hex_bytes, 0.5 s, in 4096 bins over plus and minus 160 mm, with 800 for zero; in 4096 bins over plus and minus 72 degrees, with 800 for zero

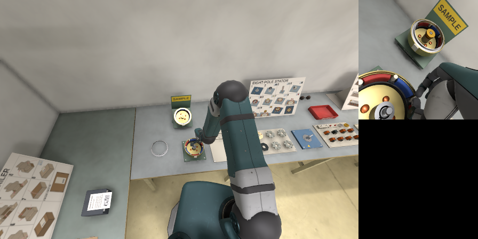R 127 892 457, 4 100 -7, -17 7 98, 0, tips 18 35 106, 19 54 108, 7 44 70. Base. Head 14 55. Camera 1758, 0 82 57, 100 0 0

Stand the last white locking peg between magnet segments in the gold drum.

7FB80B82D800800800FFF7FB8137EF8047E77F18027FE7C5800800800800800
